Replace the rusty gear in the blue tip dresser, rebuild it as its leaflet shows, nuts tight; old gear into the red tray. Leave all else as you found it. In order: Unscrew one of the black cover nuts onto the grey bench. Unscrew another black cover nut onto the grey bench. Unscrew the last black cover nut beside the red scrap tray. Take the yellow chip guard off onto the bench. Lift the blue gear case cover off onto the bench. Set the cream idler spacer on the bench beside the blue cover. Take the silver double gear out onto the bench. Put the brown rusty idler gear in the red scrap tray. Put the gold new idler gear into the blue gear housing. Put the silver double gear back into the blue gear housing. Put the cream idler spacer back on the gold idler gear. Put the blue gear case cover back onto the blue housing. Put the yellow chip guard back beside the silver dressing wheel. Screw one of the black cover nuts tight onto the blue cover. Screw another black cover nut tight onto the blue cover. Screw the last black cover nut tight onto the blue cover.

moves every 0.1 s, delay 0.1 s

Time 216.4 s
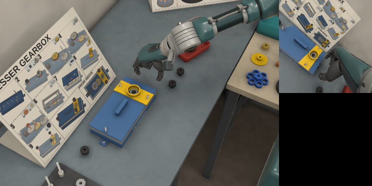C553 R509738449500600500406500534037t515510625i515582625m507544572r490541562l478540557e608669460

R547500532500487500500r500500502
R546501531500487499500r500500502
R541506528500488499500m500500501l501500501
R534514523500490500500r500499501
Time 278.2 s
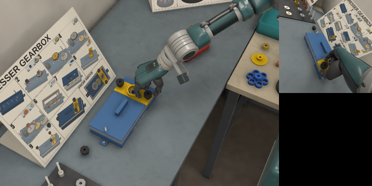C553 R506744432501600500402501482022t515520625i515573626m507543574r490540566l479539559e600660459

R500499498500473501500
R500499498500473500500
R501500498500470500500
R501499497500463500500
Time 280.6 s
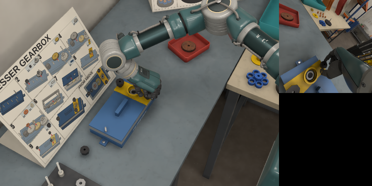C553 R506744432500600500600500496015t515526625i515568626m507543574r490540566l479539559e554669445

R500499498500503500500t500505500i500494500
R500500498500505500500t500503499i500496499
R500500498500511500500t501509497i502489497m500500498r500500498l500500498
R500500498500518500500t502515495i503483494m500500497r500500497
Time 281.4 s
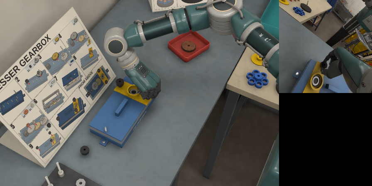C553 R506744432500600500580500439010t515529624i516565625m507543570r490540562l479539556e559672447

R500499499500556500500m500500497r500500497l500500498
R500499499500556500500e543500518
R500499499500556501500m500500497r500501497l500501498
R500499499500556501500e549494515
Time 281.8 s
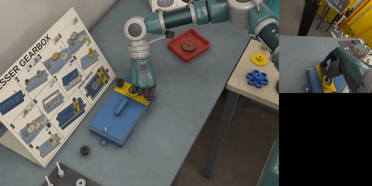C553 R506744432501600501509501400010t515529624i515565625m507543567r490540559l479539554e574673455

R501499499500556501500
R501499499500555501500m500501498r499501499l500501498
R500499499500547501500e531484503
R500500499501538500500
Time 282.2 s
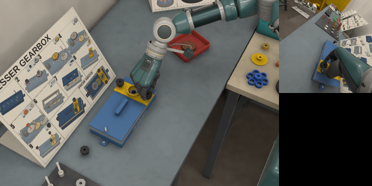C553 R506744432501600500434500425010t515529624i515565625m507544564r490541557l478541552e594670459

R500500499501533500500m500501499r500502499l500501500
R500500499500531501500e505479498
R500500499500529500500e502483498
R500500499500527500500e505498500
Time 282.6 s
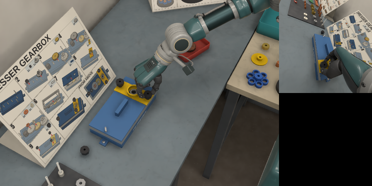C553 R506744432500600500407500464011t515529624i515565625m507545563r490543556l478542551e599661459

R500500499500527500500e508513502
R501500499501528500500e509520503
R501500500501534500500e504529502
R500500500501541500500
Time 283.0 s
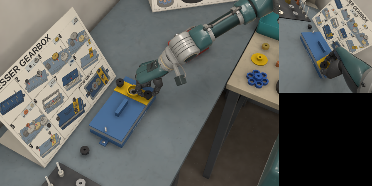C553 R506744432501600500400501503011t515528624i515564625m507545563r490543556l478542551e602664460

R500499500500547501500
R500499499500552501500
R500499499500555501500
R500500499501556500500e448506490
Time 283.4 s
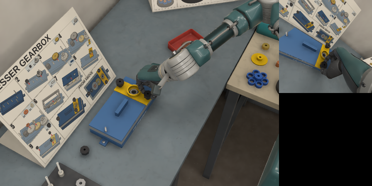C553 R506744432500600499426501568011t515528624i515564625m507545563r490543556l478542551e594672459

R500499499500557499500
R500499499500557499500
R500500498500556499500e454503482
R500500498500556499500e456484481
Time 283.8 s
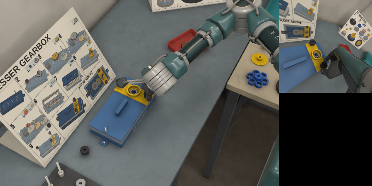C553 R506744432499600499500501600011t514528624i515564625m507545563r490543556l478542551e574676455

R500500498500556499500
R500500497499556499500
R500499497499544499500t505519495
R500499498499522499500
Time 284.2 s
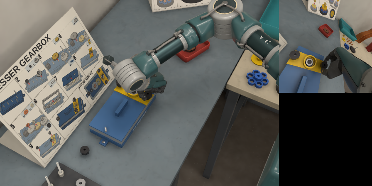C553 R506744432499600500573501569011t513528624i515564625m507545563r490543556l478542551e560676448

hold
R500499498500501500500
hold
hold
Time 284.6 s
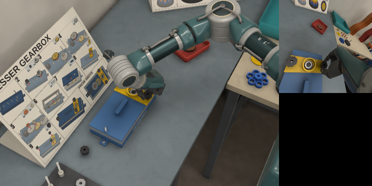C553 R506744432500600500580500560011t515529624i515565625m507545563r490543556l478542551e558678447

R500500498500498500500t502509498i501491498
R500500498500495500500t500499500i500499500e499493500
R500499499500488500500i500501500
R500499499500479500500t500498500i500501500
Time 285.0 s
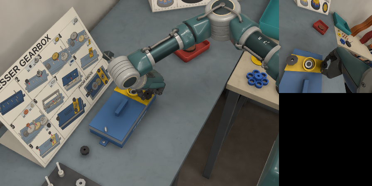C553 R506744432500600500576500564013t515528624i515566626m507545563r490543556l478542551e558677447

R500500499500465501500t500498500i501501500
R500500499500452501500t500497500i501501500e519485512
R501499499501445500500t500494500i501505499m500499504r500499504l501498502
R501498499501444500500i500505499m500498507l500499503
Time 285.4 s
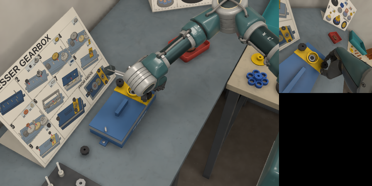C553 R505744432500600499529501596017t515525624i515569626m507545563r490543556l478542551e563672450

R501499499500445500500m499499508r500498507l501498505e538489515
R500500499500445500500m499500506r500500504l500499504
R500500499500445500500m500500505r500501503e551493515
R500500500500445501500m500500503r500500502l500500502
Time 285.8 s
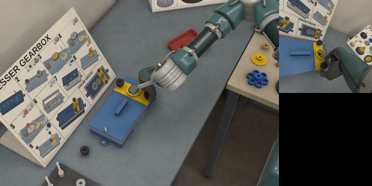C553 R506744432501600499449501586023t515521624i515573625m506544572r490541563l478540556e579667456

R500499500500447501500i500499500e547496507
R501500499500450500500l500500502
R500499499500457500500r500499501e524491501
R499499499499466501500r500499501l501500501
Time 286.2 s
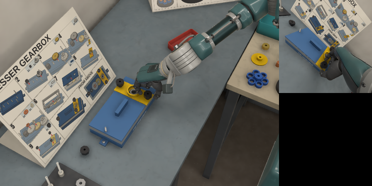C553 R506744432502600501404501527022t515521624i515573625m506543574r490541564l478540558e597665459

R499499499499470501500r500499501
R500500500499472500500r500500501
R500499500500473500500
R500499499500473500500e501507501
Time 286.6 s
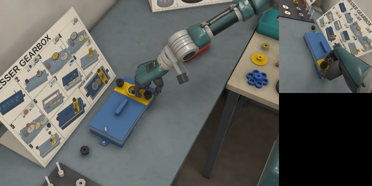C553 R506744432501600500401501483022t515521624i515573625m506543574r490540566l479540559e600660459

R501499498500473500500
R502499498500474500500
R501499498500470500500
R500499498500463500500
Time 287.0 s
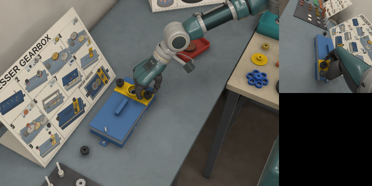C553 R506744432501600501415501447022t515521624i515573625m506543574r490540566l479540559e600664460

R500499498499457500500e476516499
R500499497499452500500
R500500497500447501500e457509493
R500500498500444501500
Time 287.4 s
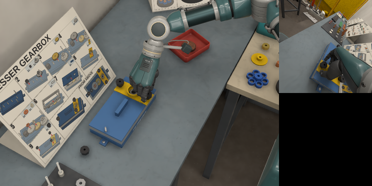C553 R506744432500600500465500406022t515521624i515573625m506543574r490540566l479540559e590671459

R500499499500444500500e450504485
R501499499501444500500
R501500499501444500500e455498481
R501500499502444499500
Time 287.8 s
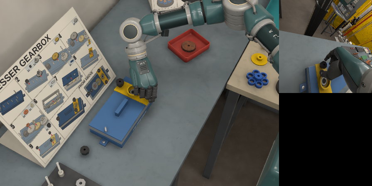C553 R506744432499600499545500411022t515521624i515573625m506543574r490540566l479540559e571673454

R500499499502444499500
R500499499502444500500e472492483
R501500500502446500500
R501499500502464500500
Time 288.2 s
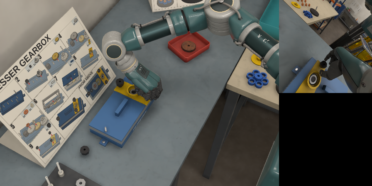C553 R506744432499600499596500472022t515521624i515573625m506543574r490540566l479540559e557671446

hold
R500499500501498500500
hold
Rt500502500
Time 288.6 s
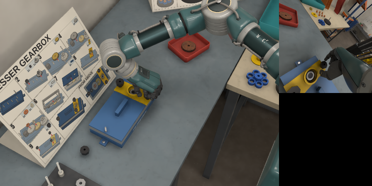C553 R506744432500600499600500494022t515521624i515573625m506543574r490540566l479540559e555669445

Rt500505500i500496500
hold
Rt500505500
R500500499500501500500t500504500i500497500
R500500499500503500500t500504500i500497500
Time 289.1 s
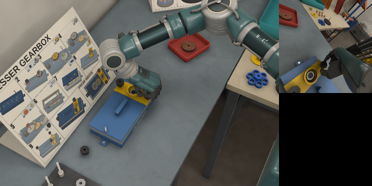C553 R506744432500600500600500494016t515526624i516570625m506543574r490540566l479540559e554669445

R501500499500505500500t500504500i500497500
R501499499500511500500t500502500i500501500
R501499499500518500500t500505498i500496499
R501500499500533500500t501512496i501489497m500500497r500500497l500500498e508504506
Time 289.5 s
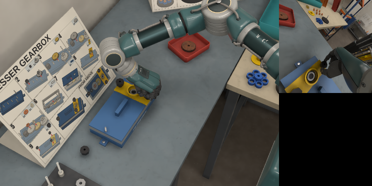C553 R506744432500600499599500485012t515528625i516568625m506543574r490540566l479540559e555670445

R501500499501547500500t502517495i502484496
R501499499500554500500m500500497r500500497l501500497
R501499499500556500500m500500497r500500497
R501499499500556500500t503516495m500500497l501500498
